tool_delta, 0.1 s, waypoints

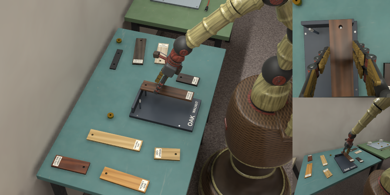R 44 1381 1265, -35 93 7, 29 4 96, 56. Base. Camera 1487, -1 76 65, 100 1 0

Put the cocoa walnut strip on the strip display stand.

R496501509500501501491 B500500501
